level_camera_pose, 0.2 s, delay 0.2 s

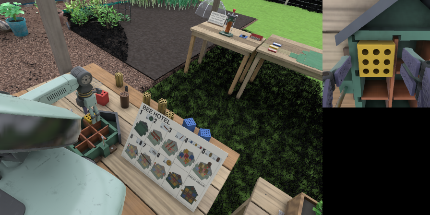R -301 721 668, 0 100 -1, 78 -1 -63, 78. Base. Camera 821, 7 68 73, 99 -10 0
R425680417500600499578499437078 B500500500

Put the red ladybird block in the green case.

R425672432500600500582500443078
